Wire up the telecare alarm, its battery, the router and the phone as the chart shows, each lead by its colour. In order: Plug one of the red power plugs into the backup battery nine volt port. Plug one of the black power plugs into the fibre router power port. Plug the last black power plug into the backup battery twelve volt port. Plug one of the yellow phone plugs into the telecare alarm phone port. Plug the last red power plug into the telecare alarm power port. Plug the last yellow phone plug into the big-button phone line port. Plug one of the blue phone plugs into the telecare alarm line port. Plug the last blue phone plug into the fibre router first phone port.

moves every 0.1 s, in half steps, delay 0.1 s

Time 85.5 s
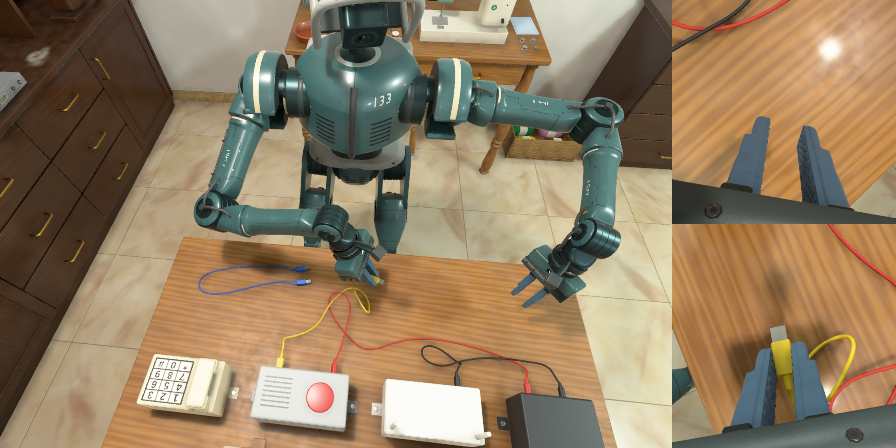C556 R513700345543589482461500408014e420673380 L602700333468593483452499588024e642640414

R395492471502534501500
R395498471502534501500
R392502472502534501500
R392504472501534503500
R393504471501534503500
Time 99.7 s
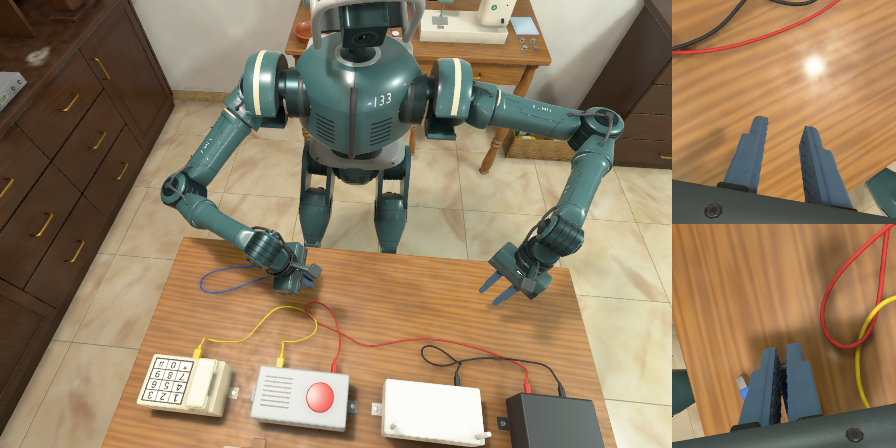C556 R481707346538592512477522405007e406671389 L578697334465592484428485568027e639643404

R507480453532556486500 L401486502511464516500
R507482453530556482500 L402486501509464515500
R508480451529556480500 L402486501508464517500
R509480449526554476500 L402484501505462518500e473506451
R508480447521554472500 L402486501505462518500
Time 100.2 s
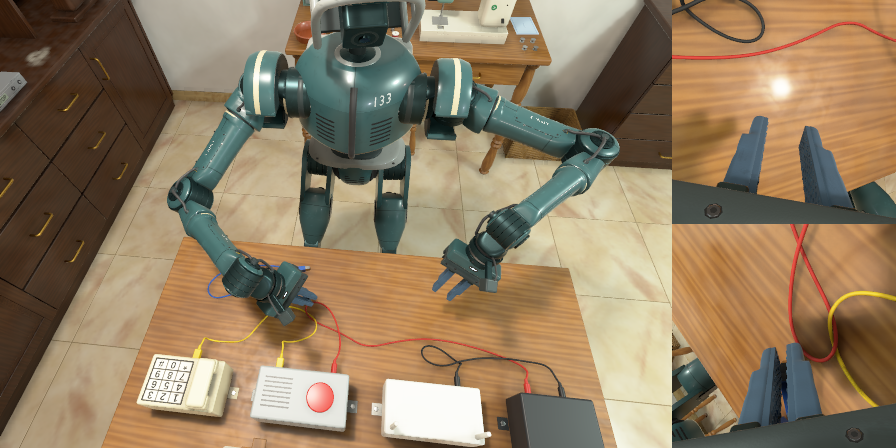C556 R482703334556581514443551435007e409672387 L553693334459589479414470542027e634646393

R507480449517554470500 L400484498504464517500
R505482454514548473500 L402486499502464516500
R504484460509538475500 L402484499501462518500
R503488473505526483500 L403484497500462520500
R503494484502516490500 L403484497498464519500
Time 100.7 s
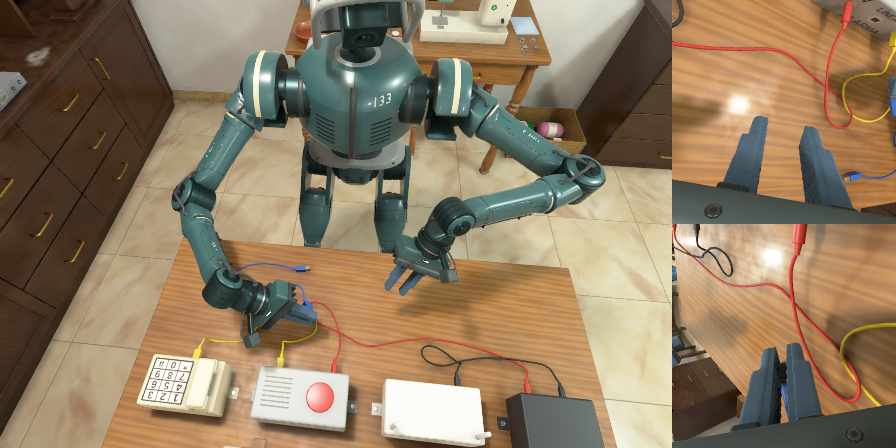C556 R484697320578562493438575475007e409677390 L523688334454582465412454507027e618651374

R501498492500508496500 L403484497496464518500e417522440
L405486498495462517500e407520442
L407490494493464516500e400522450
R500498500500500500500 L409498493494468515500e396526459
L422514490495476511500
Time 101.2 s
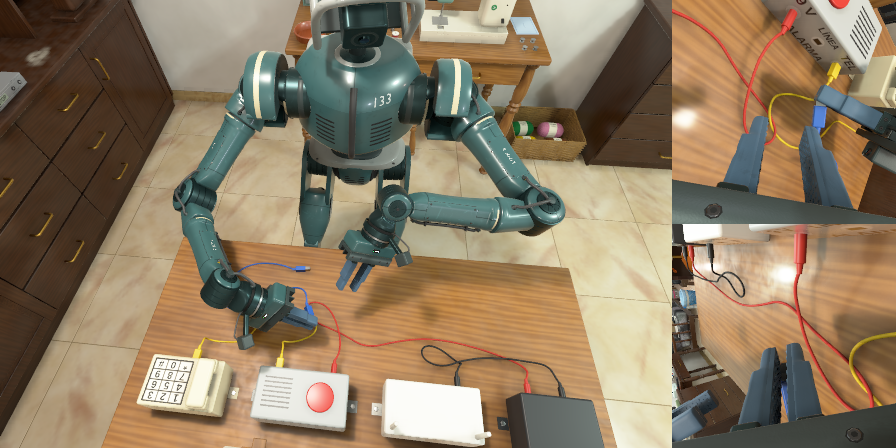C556 R484697318579560489439577479007e409678391 L497685333457572446423440481027e592657360

L438530486498486505500
L460532487498494504500
L478524490
L491514496
hold
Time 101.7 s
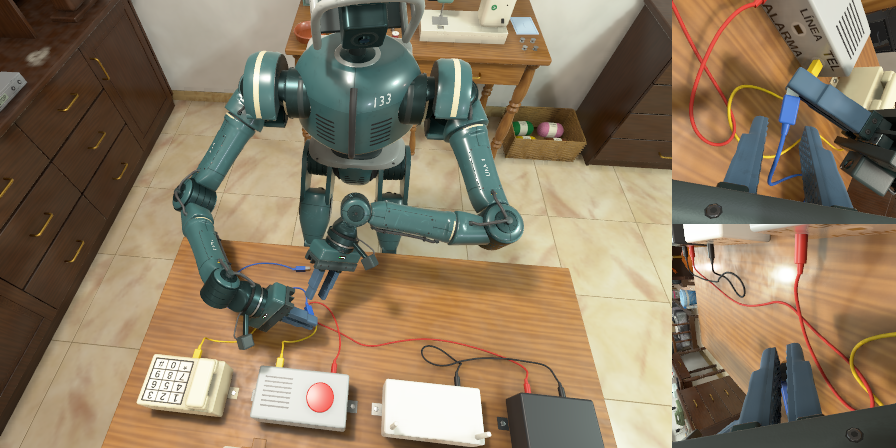C556 R484697318579560489439577479007e409678391 L484691330459570441428436475027e581663358

hold
hold
L496504494
L490508487
L486514483498502499500
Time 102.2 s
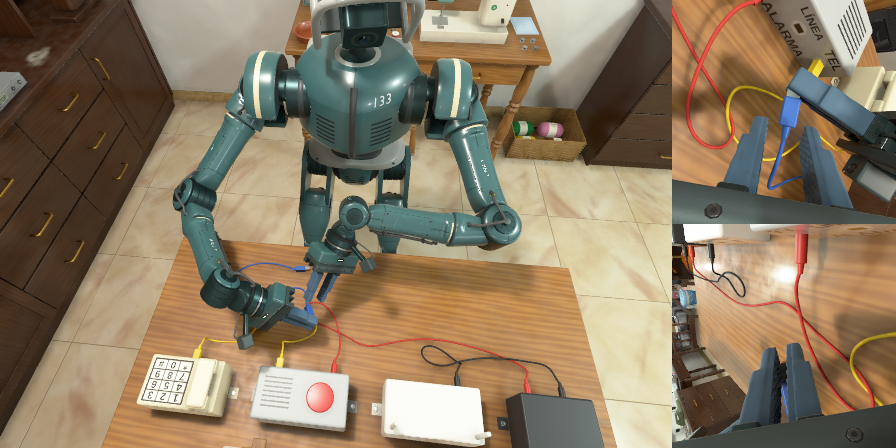C556 R484697318579560489439577479007e409678391 L483692330459570441428436475027e581663358

L486518483
L489518484
L492514488
hold
L498502499
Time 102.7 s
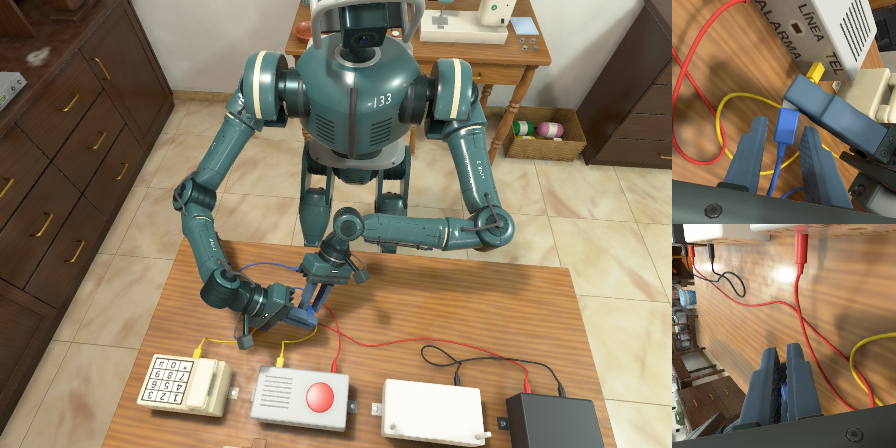C556 R484697318579560489439577479007e409678391 L480696326459569441427436476027e578665359

L500500500500500500473
hold
hold
hold
hold
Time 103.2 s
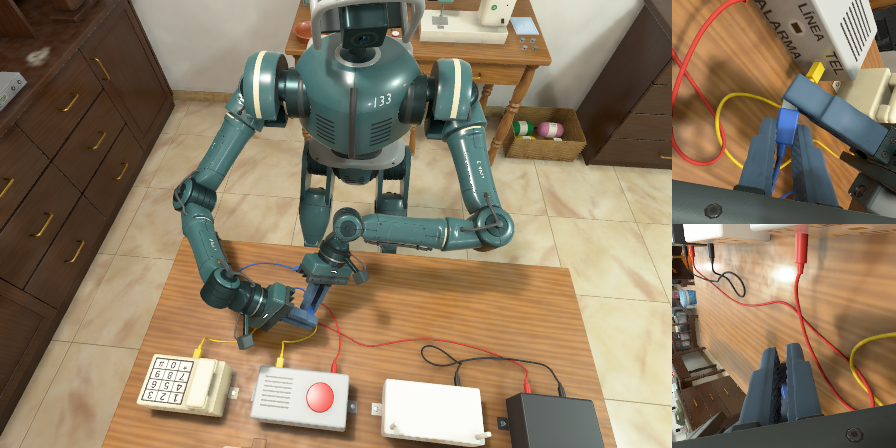C556 R484697319579560489439577479007e409678391 L480696326459569441427436476014e578665359

hold
R500500500500500500517
hold
hold
hold
R496496498
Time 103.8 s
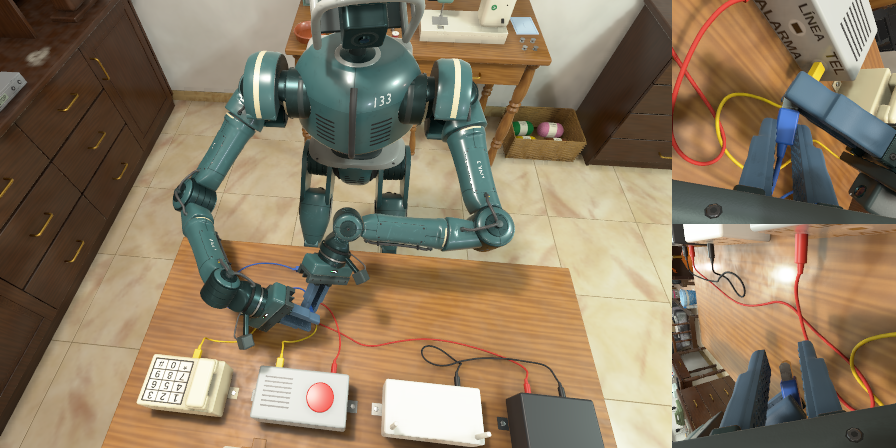C556 R484697318579560489439577479024e409678391 L480696326459569441427436476014e578665359

R490490493
R474484495498494504500 L499500497501502498500
R456480505497482512500 L500504496502504495500
R445486526493468521500 L500508491506508487500
R444500552488456527500 L499512482509516475500e484466486
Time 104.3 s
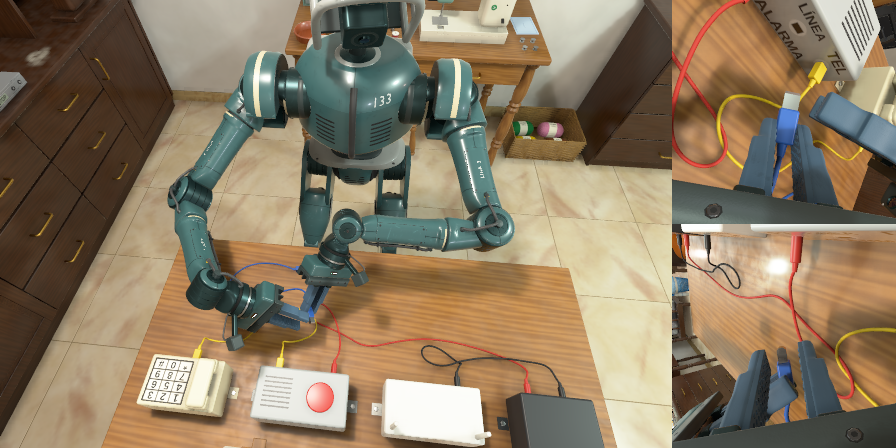C556 R476693320575566497437571468024e406672389 L480697324460573444423440477014e577663358

R445514570485448530500 L500516474508522466500e472456484
R447518575480444531500 L503520469509526458500
R447518575477444527500 L504522465507528453500
R448518573474444524500 L503520462501528452500
R449518572471444520500 L504518465498526455500
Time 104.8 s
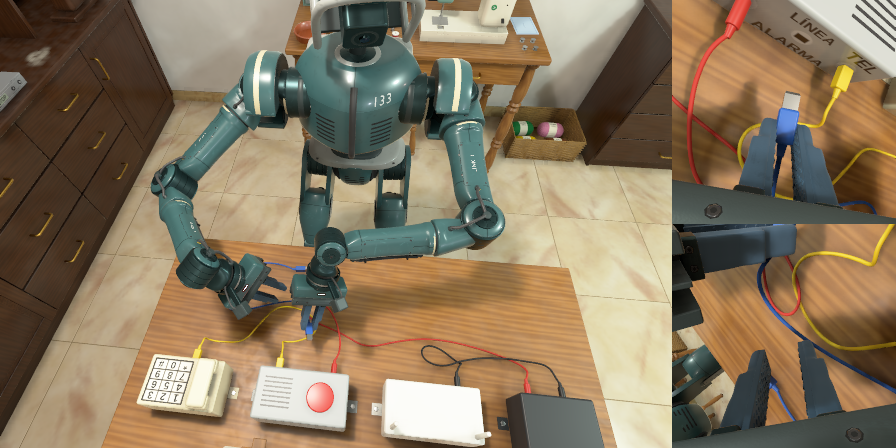C556 R461697340551585514449544426024e397667396 L481703316481588456403476496014e565653354

R450516570469444517500 L504514467497522462500
R451516568467444512500 L502510475495518472500
R453514567466444507500 L503506484495512482500
R458512562470448504500 L501504492498506490500
R466510553473456501500
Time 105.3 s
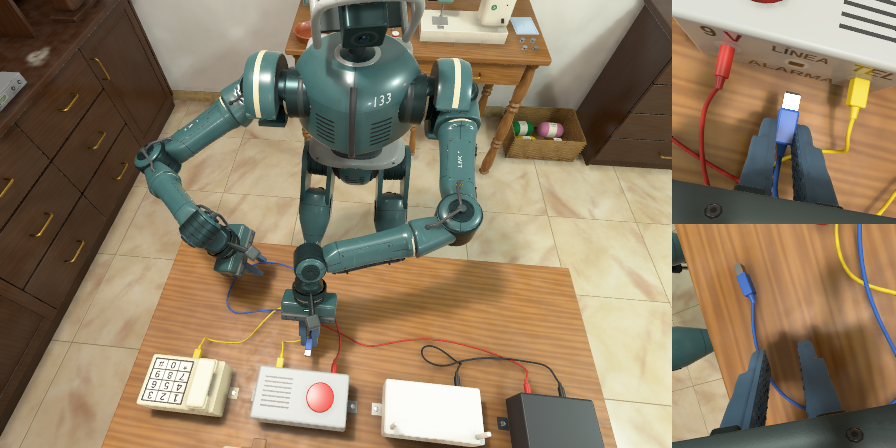C556 R449700357537593509487514402024e387664409 L481706310495589455401500510014e557649354

R474508539480468500500
R484504526487480499500 L500500500
R492502514495488498500
hold
hold
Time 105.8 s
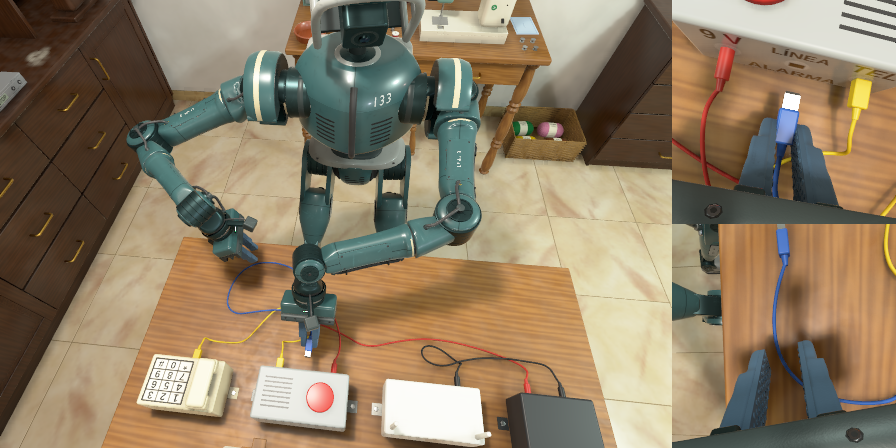C556 R444702365536593504510500401024e380659423 L481706310495589455401500510014e556649354

R501500498500500500500
hold
L499502497
L499508493
L499514488502502501500
L497520481503502499500
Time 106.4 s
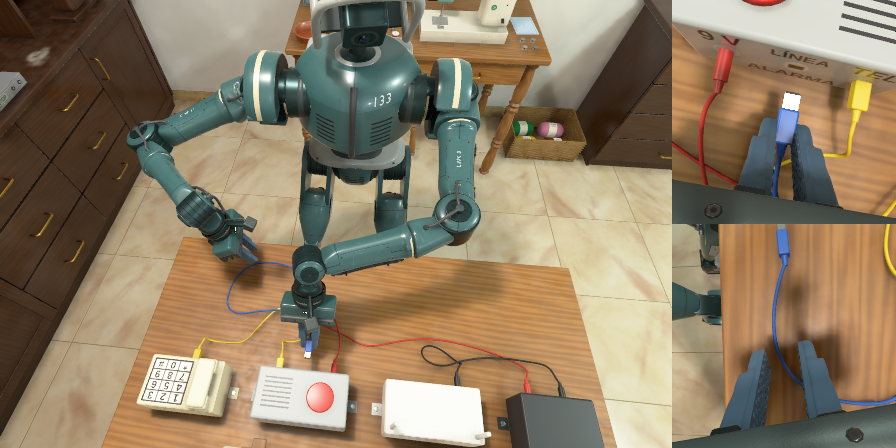C556 R444702365536593504510500401024e380660422 L481707309495589455401500511014e555650355

L497520477
L498514475502500501500
L497506477
L497500481
L499500488
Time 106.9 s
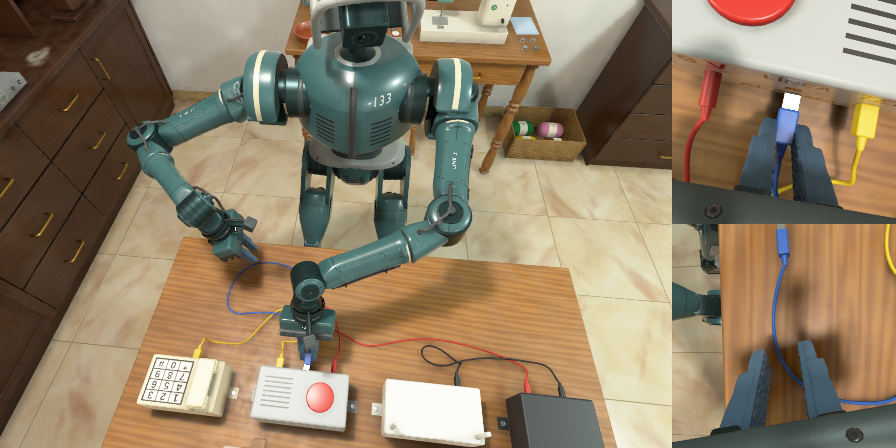C556 R444702365536593504510500400024e380660422 L480711303495590457401500511014e551652355

L501498494
L500498496
hold
hold
L499498488
L498498480
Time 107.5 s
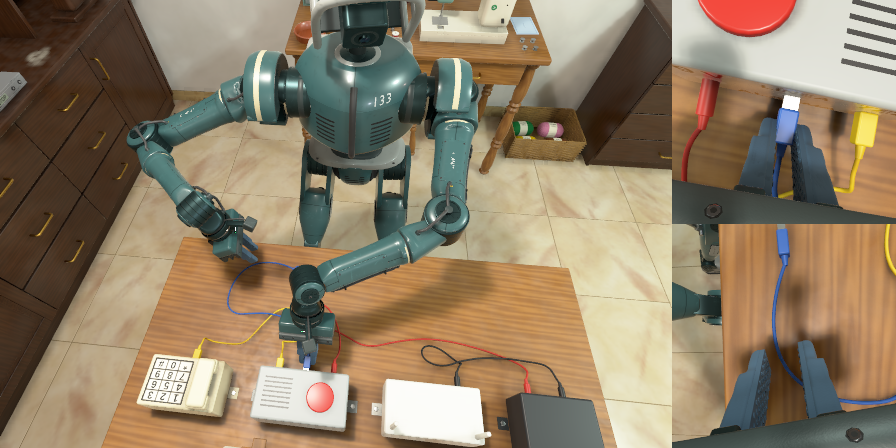C556 R444702365536593504510500401024e380660422 L480711301495590458401500511014e551652356

L497498477
L498498475
hold
hold
L500498489
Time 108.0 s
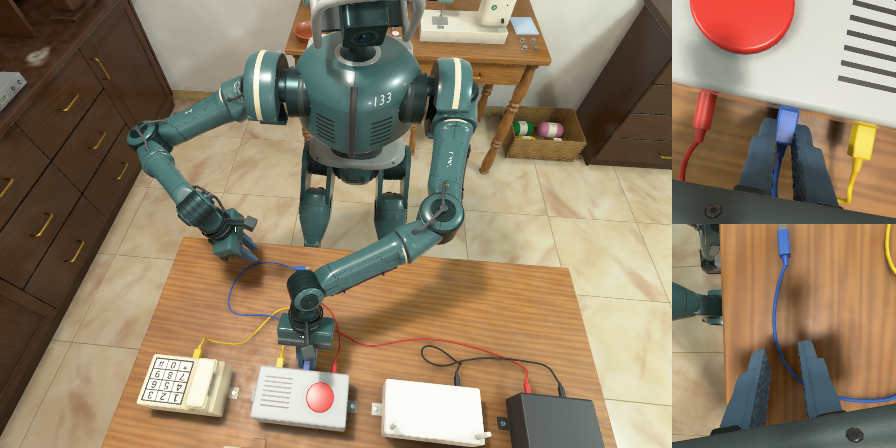C556 R444702365536593503510500401024e380660422 L480711300496591459401500511014e549652356

L500498496
L501498498
L499498502
hold
hold
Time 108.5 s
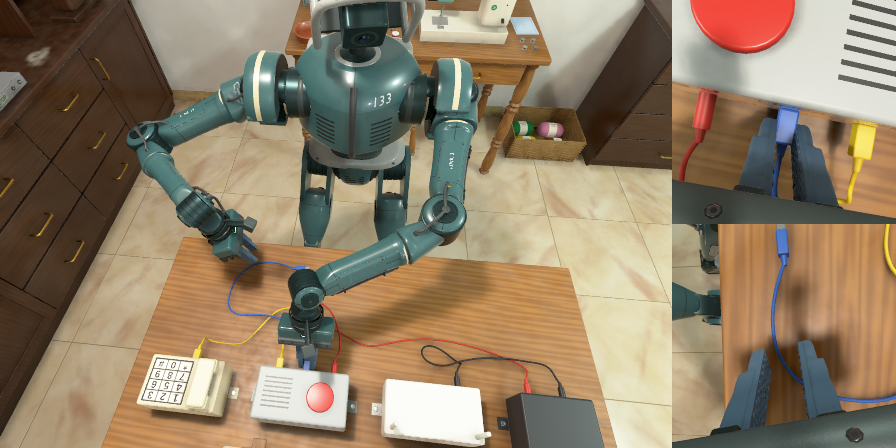C556 R444702365536593504510500400024e380660422 L480711300495590457401500511014e550652356

hold
hold
L499498502498500499510
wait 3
R504502500 L501496503
R512502499 L501490507
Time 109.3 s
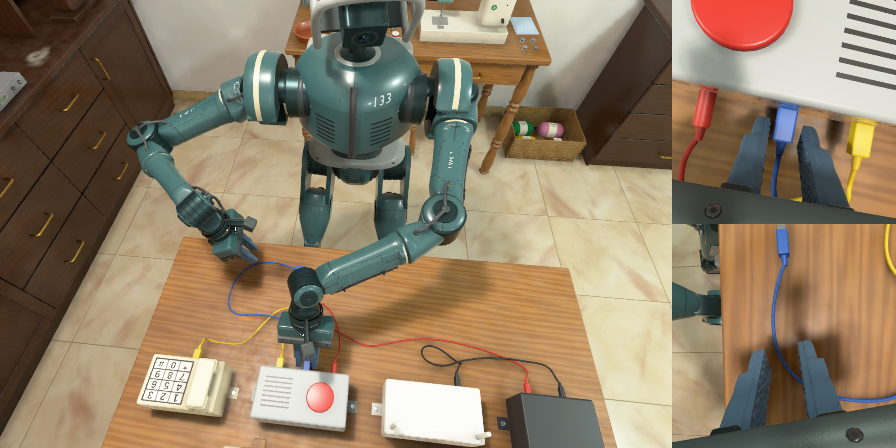C556 R444702365536593504510500400024e380660422 L480711300496590456401500511024e550651356

R527504499 L504476515
R542508499 L509462524
R552510496 L521458533
R556510496500498500500 L538462538
R557510494 L556470536502500501500
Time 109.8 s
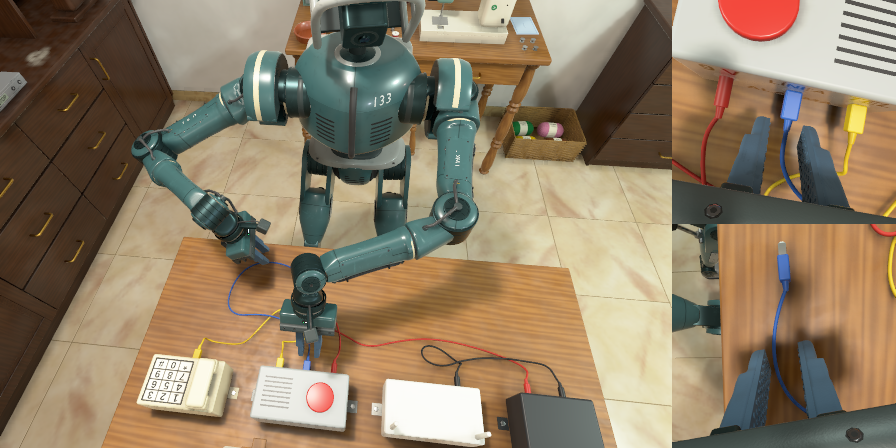C556 R453704364536593504510500400024e383664417 L482703305495590456401500511024e556648354

R554510495 L573480532
R545508496 L585492520
R532506497 L591500502
R518502499 L584508488
R506500501 L569510482
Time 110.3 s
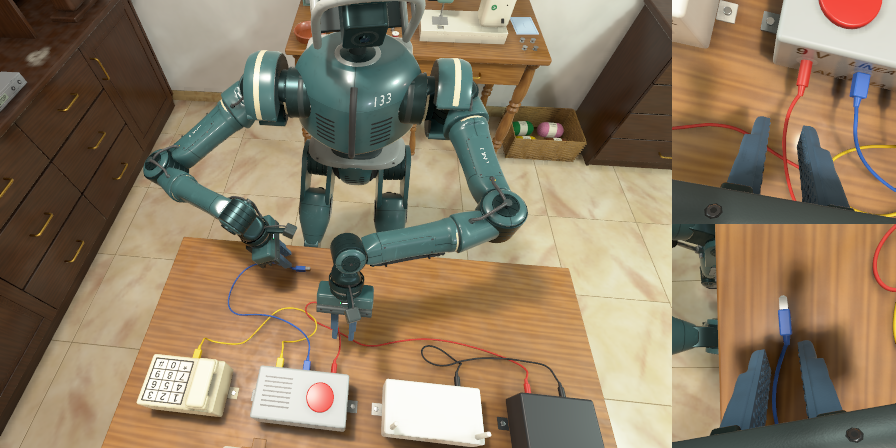C556 R466706363536593504511500401024e390670407 L505699311495590456401500511024e582646355

L551508483
L534506487
L518504493
hold
hold
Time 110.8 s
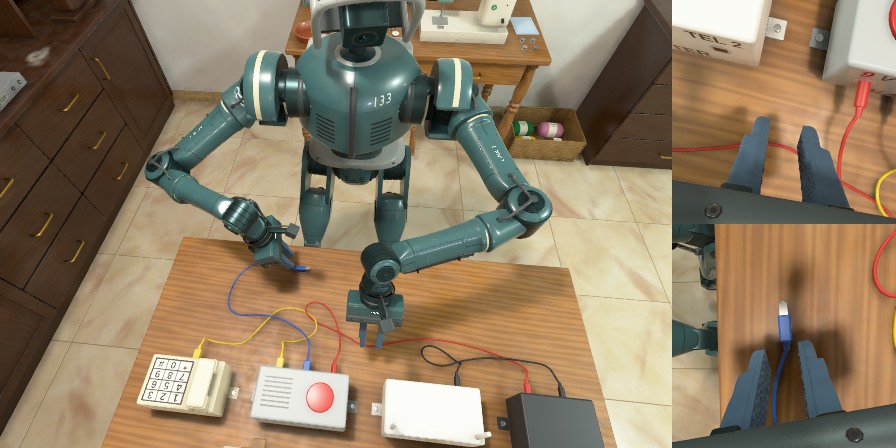C556 R467706363536593504511500401024e390670407 L515700307495590457401500511024e588646357

hold
R507504499499502502500
R515510500499504502500
R528518501499510502500
R539524502498514504500
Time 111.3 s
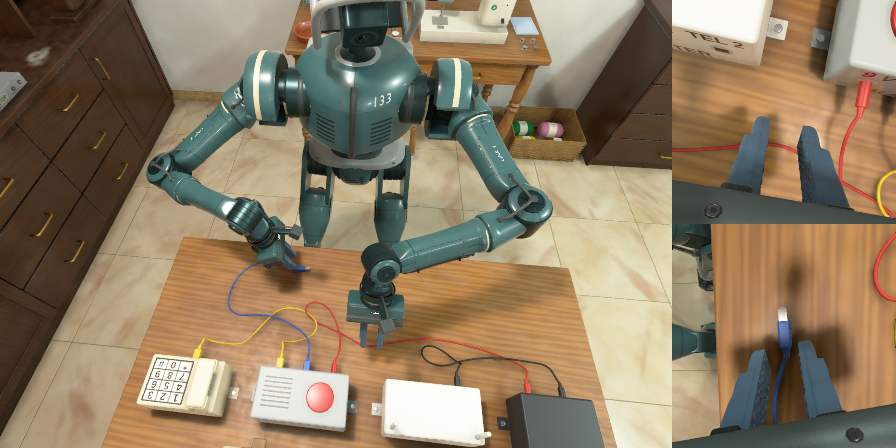C556 R470708363535594502507500400024e392672406 L515700307495590457401500511024e588646357

R539528500498514504500
R535532500500512504500
R526534500
R520532500500504500500
R512526499
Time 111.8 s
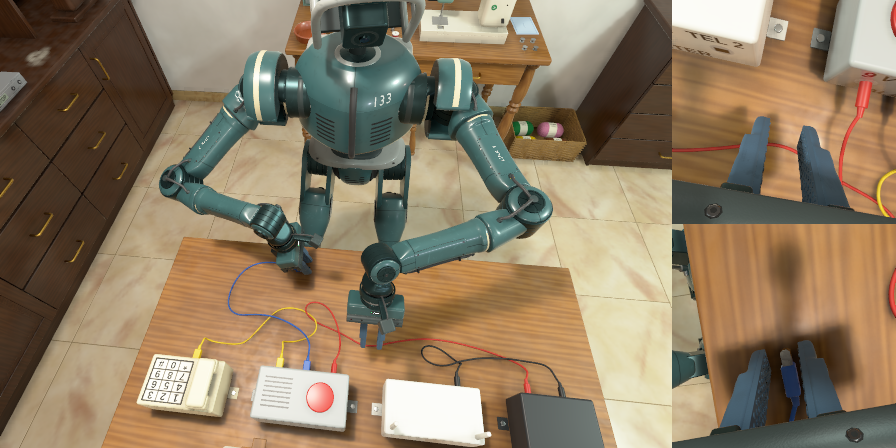C556 R478716363532595499498500400024e398677402 L515700307495590457401500511024e588646357

R504518500
R502510501
hold
R500504500500500500476
hold
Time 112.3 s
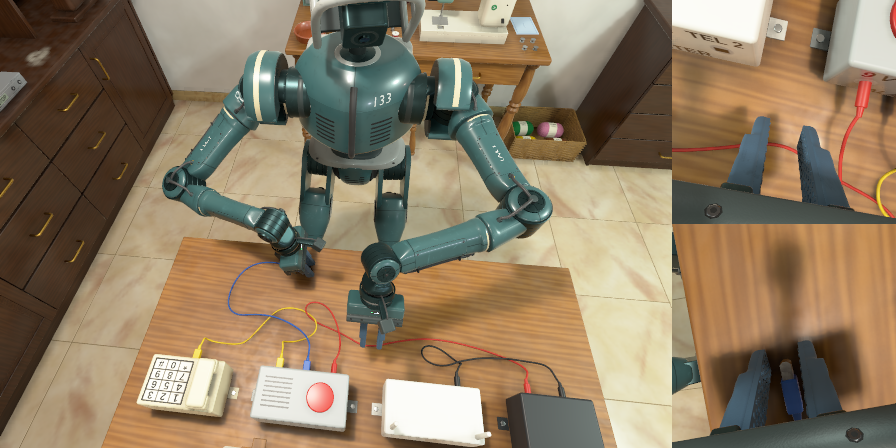C556 R479719363532595499497500400019e399679403 L515700307495590457401500511024e588646357

hold
hold
hold
hold
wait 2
L500500500500498500503
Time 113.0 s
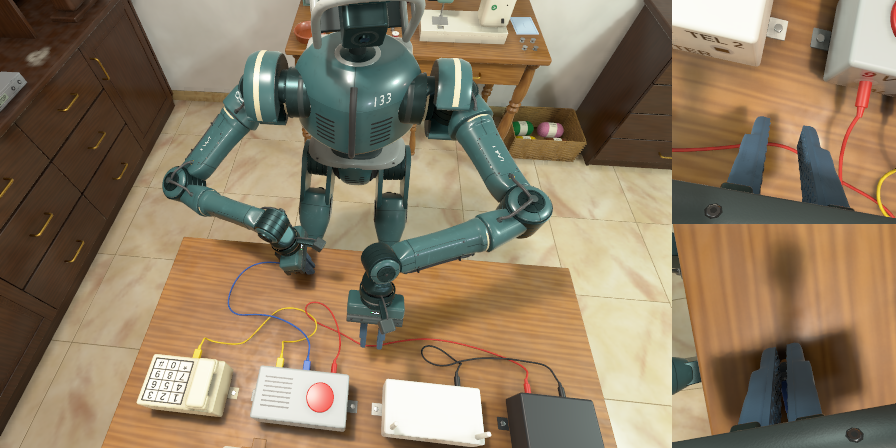C556 R479719363532595499497500400007e399679403 L515700307495590457401500511024e588646357

R500502500 L498498504501496503500
R500494500 L498494510501494507500
R501480498 L498492514502490510500
R506462492504506502500 L496488520503486514500
R512452481513512501500 L494486524501482518500
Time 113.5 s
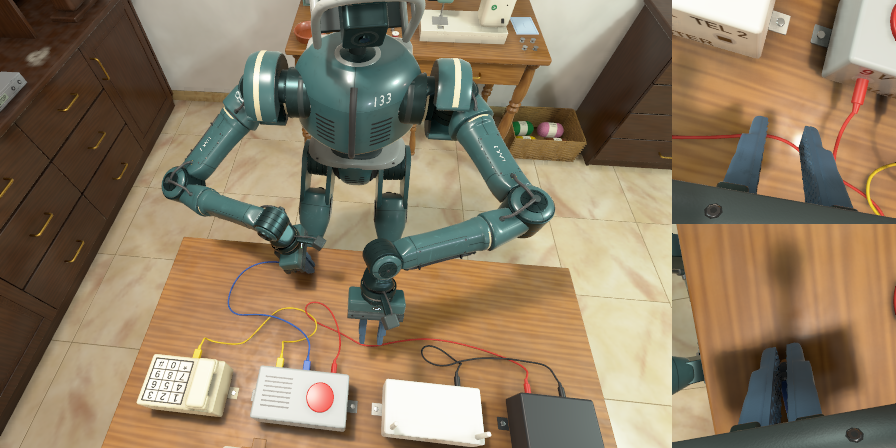C556 R480715362532595499495501400007e400678401 L514698311492590458400492503027e590647357

R522458466520522500500 L494484528502478520500
R529470454527530499500 L493480532500476524500e525498509
R534478447530532496500 L491478535500474526500e522504510
R537482446529534493500 L491476535497472527500e519512511
R537484446527534492500 L494476534494472528500e521510511
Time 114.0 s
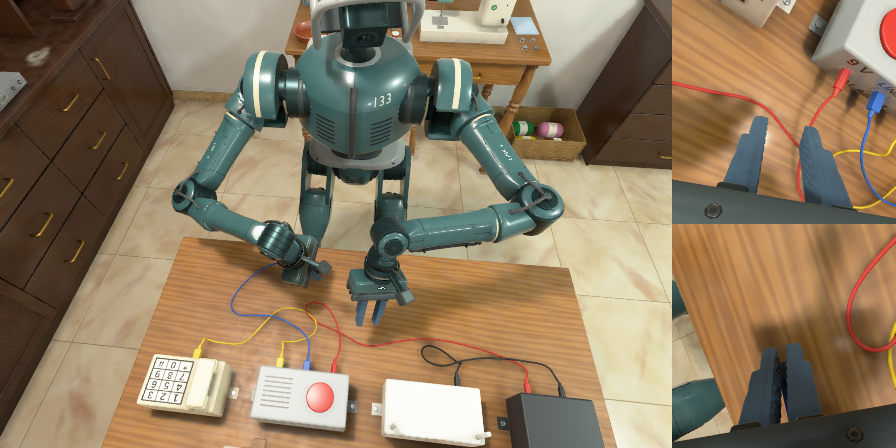C556 R488706350536592514470526408007e412676388 L512693319481587454407469480027e596649360

R537484446526534490500 L494478534492472527500
R537484446525534487500 L492476534491472526500
R537484446524534484500 L493478532490472524500
R537484444523534482500 L490482528488472523500
R537482444523534482500 L488488523489474521500
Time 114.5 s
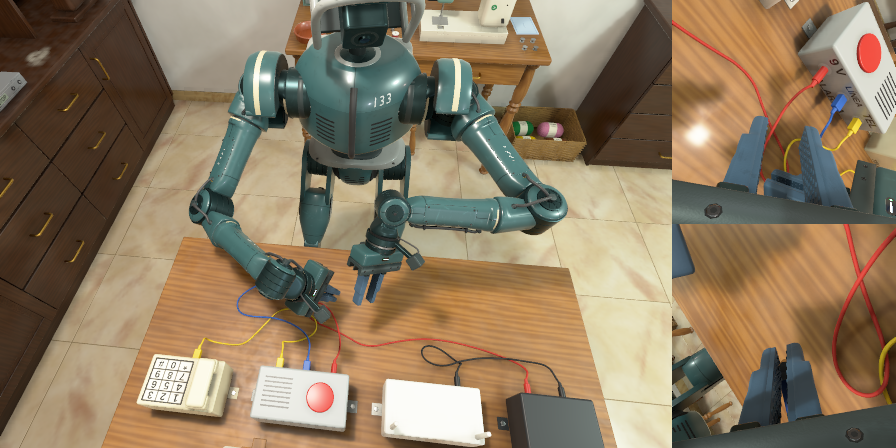C556 R497703336552583522451550429007e422676381 L511687328475578442423448463027e599651362

R537482444521532481500 L482502512488480517500
R537484444519532478500 L480516502491484511500
R534484447516530479500 L481522494495490507500
R529484454512528481500 L484522491
R522488466508520486500 L488516493
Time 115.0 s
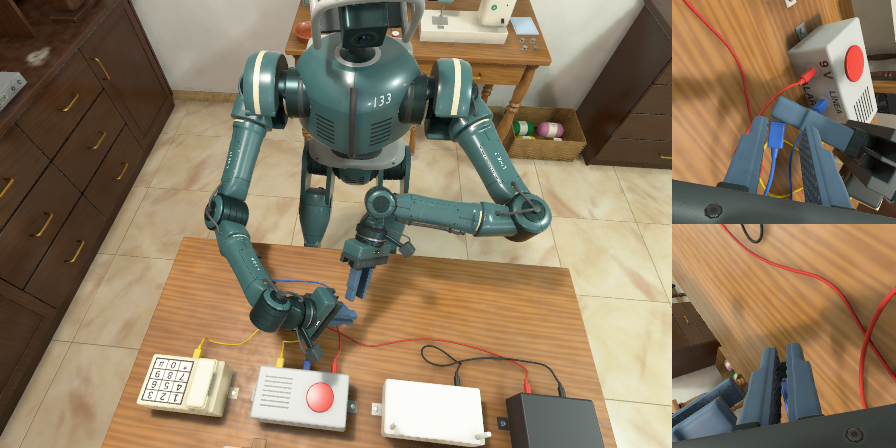C556 R506698322572567518445571456007e432675377 L506689329476570432437436457027e594658361

R514494478505512489500 L493510495
hold
R503500499501502498500 L500502500
R500500500500502500500 L500500500
hold
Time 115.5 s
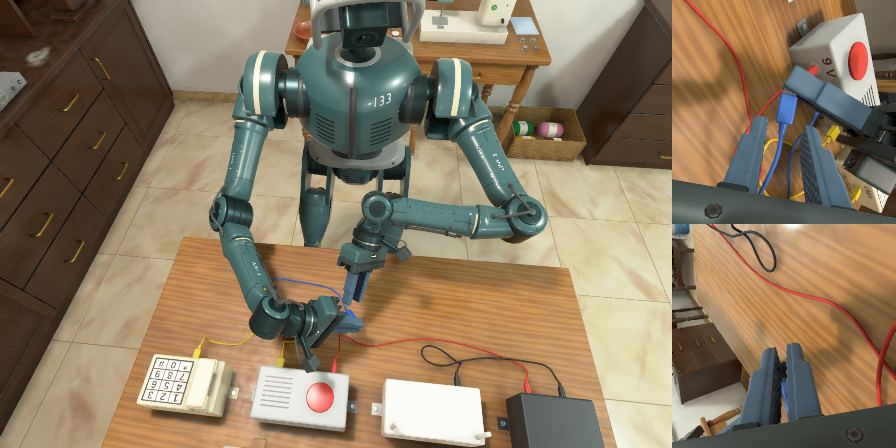C556 R509697318578561514447576464007e434676376 L505691328476570432436436457027e593659361

L499500497
L499506493
L496510489
L495516482501498503500
L492520479e496502498
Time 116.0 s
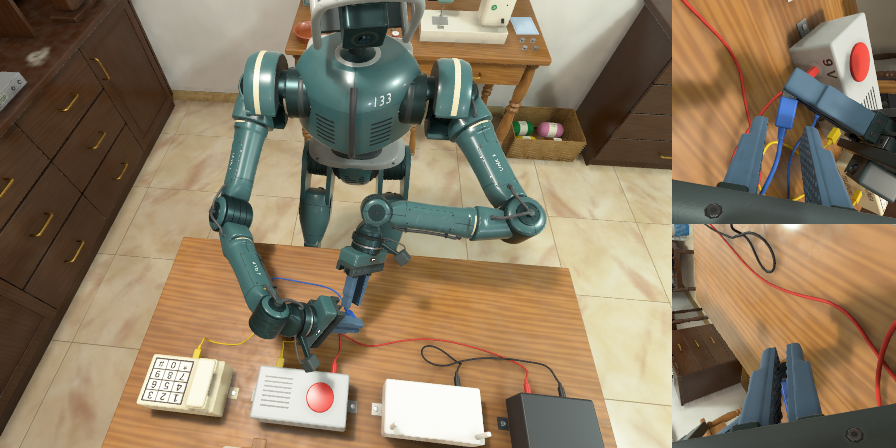C556 R509697318578561514447576463007e434676376 L504693326476570433437436456027e592660361

L493518482
L497512488
L498506495
hold
L500502500
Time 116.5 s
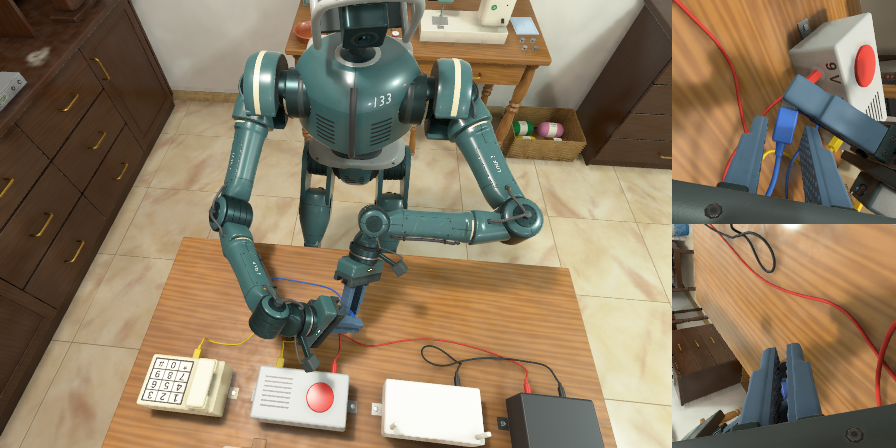C556 R509697318578561514447576463007e434676376 L503696323476570433437436456027e591661361

L501502498500500500473
L501500498
hold
hold
hold
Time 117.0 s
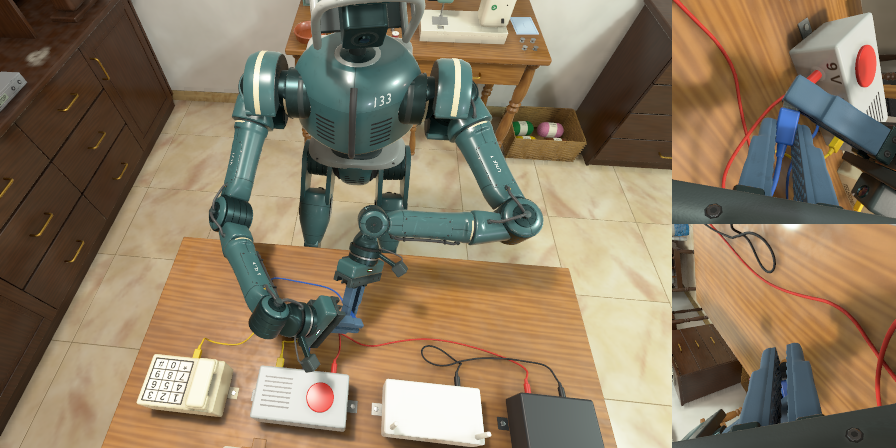C556 R509697317578561514447576463007e434676376 L503697323476570433437436456014e591661361

hold
R500500500500500500517
hold
hold
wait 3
R499498497
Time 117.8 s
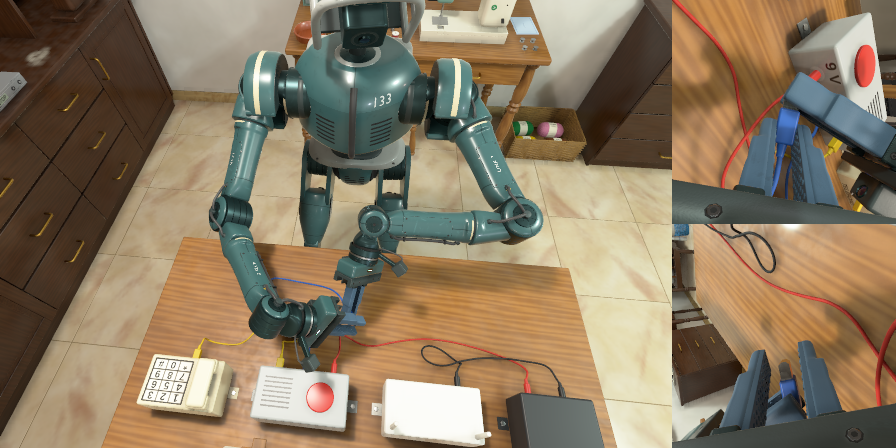C556 R509697317578561514447576463024e434676376 L503696323476570432437436456014e591661361

R494492493
R482482486497500503500 L504500500501502498500
R464474482493502510500 L512500499504504495500
R445480491486506522500 L527500494507512490500
R430492506477510533500 L543502486509520484500
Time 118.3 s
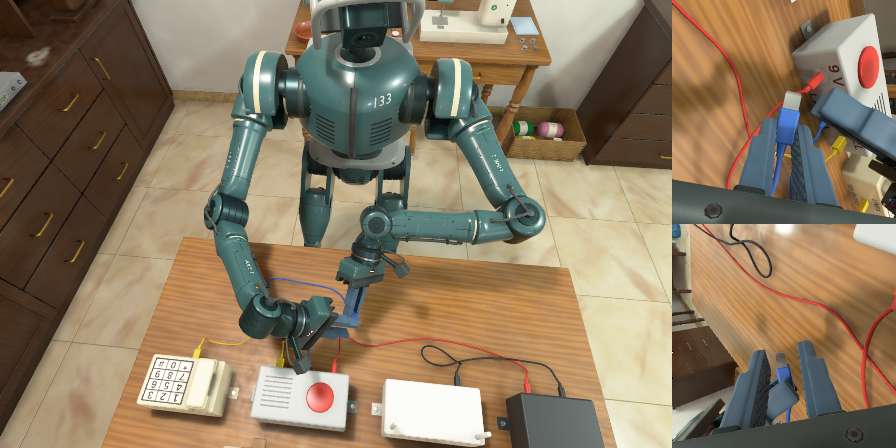C556 R501692315573568509440569460024e430671376 L506697322476572435433439457014e594659361

R421500520471514542500 L563504482514528478500
R417504525467514545500e426496533 L582506477515536470500
R418506523469514545500 L594510475514540463500
R420506519470514544500 L597516473511542459500
R428502514472512540500 L594520469507540459500e539470521
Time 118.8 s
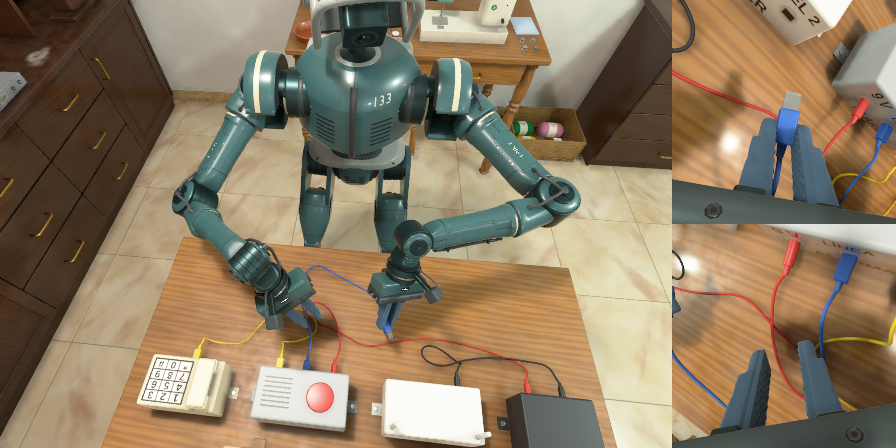C556 R479693320537590477413525457024e410669384 L528699315481586452408468479014e609649367

R441500511477510533500 L590524465502538461500e528476516
R455500509485508524500 L576526461500534465500e514484508
R472502505491506516500 L557524455498530471500
R484502502494502508500 L538518458496522479500
R495500502498500504500 L522512470497514488500
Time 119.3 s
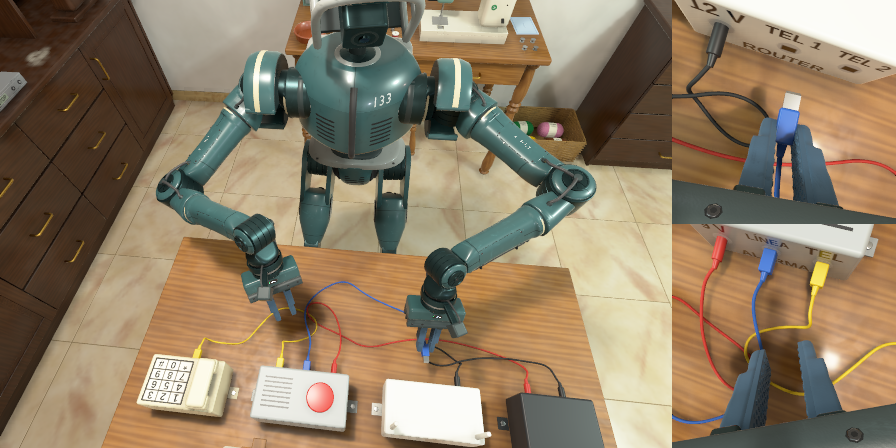C556 R468693322516591462408500461024e404667388 L546705304494590456400497507014e612645369

L510506482496506494500
L503502493499502497500
R501500498
hold
R500500500
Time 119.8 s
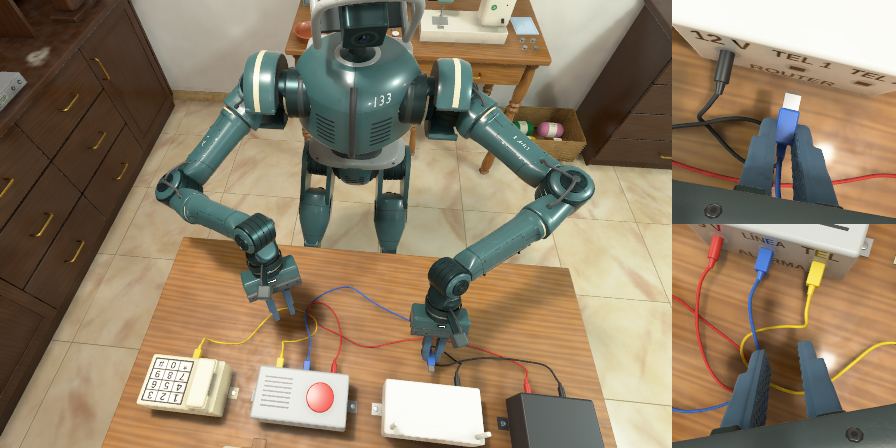C556 R468693322516591462408500461024e404667388 L548706302495589455401500511014e612646368

L499506497
L497514492
L495520482503500499500
L494522473504500500500
L495518472
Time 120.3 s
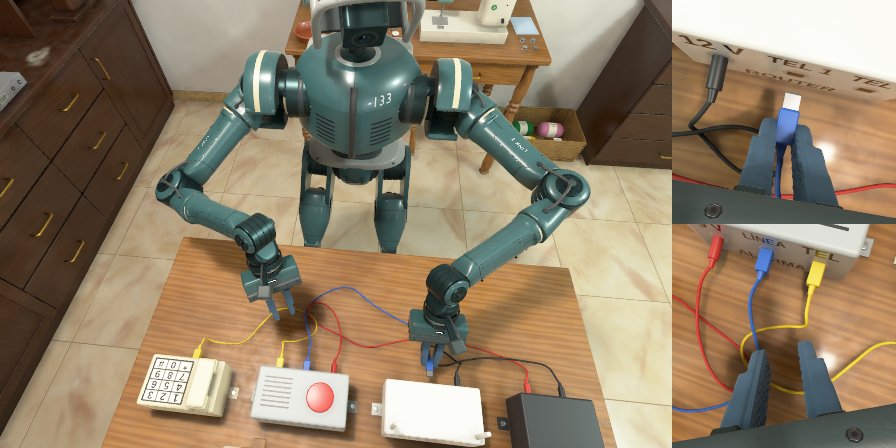C556 R468693322516591462408500461024e404667388 L547710298495590457401500511014e609647366

L497508477
L498500484
L499498493500500500500
L498500495
L497500497500500500500
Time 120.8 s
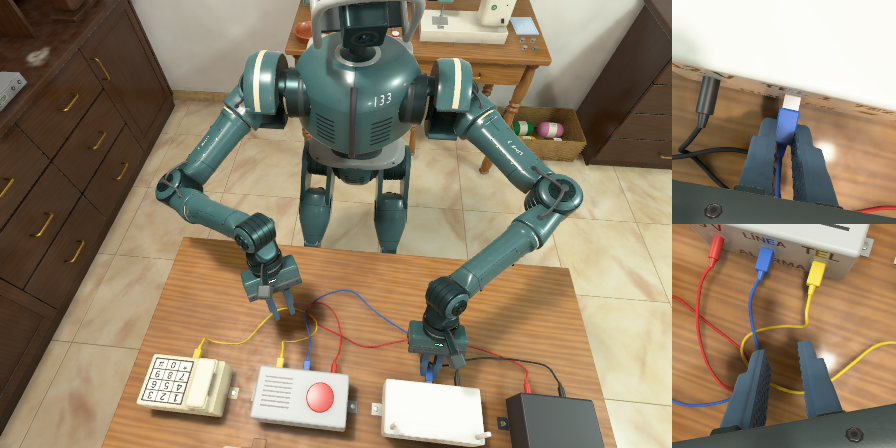C556 R468693322516591462408500461024e404667388 L546711295496590457401500510014e606648365

hold
hold
L499500488
L498500480
L499500478
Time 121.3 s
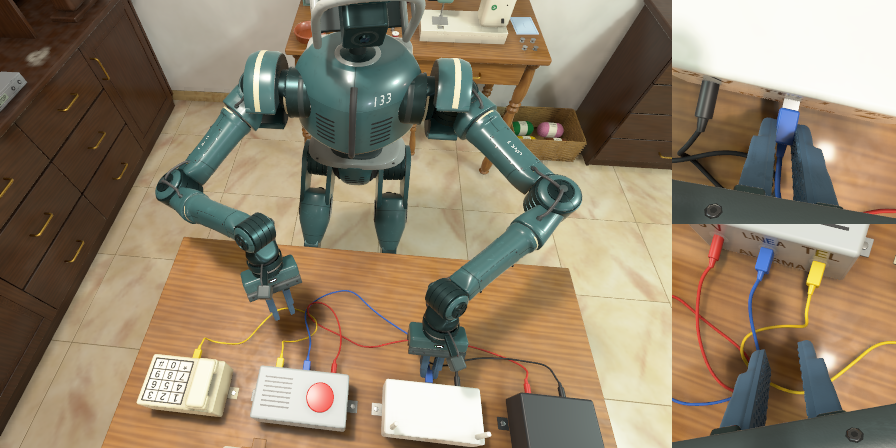C556 R468693322516591462408500461024e404667388 L546711294496591458401500510014e606648365

L497500477
L498500480
hold
L500500491
L500500496
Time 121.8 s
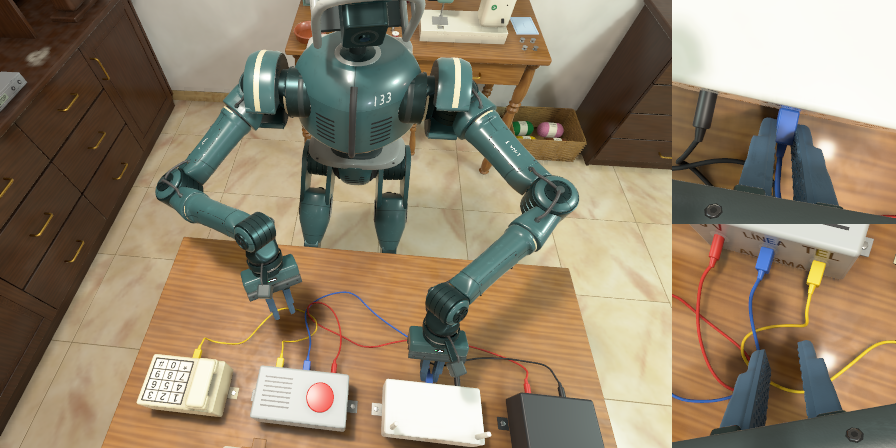C556 R468693323516591462408500461024e404667388 L546711293496591459401500510014e604648364

L500500500
L499500502
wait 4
L498500504
hold
hold
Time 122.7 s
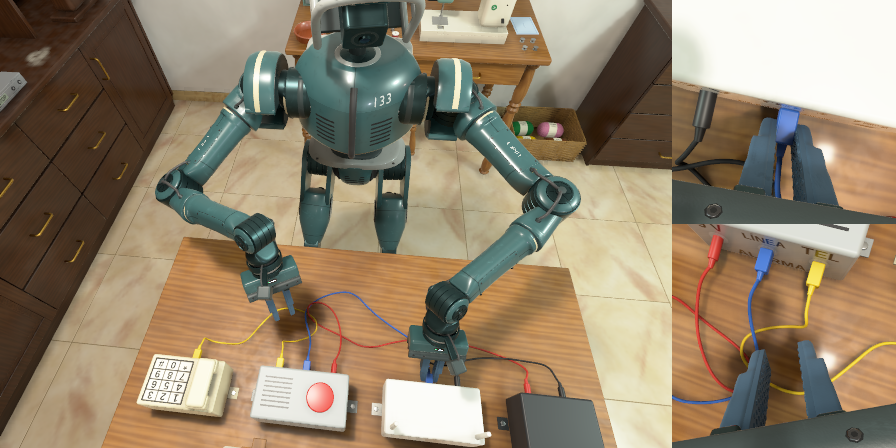C556 R468693322516591462408500461024e404667388 L546711293496590457400500510014e605648364

L500500500500500500500
hold
hold
hold
L500500500500500500522
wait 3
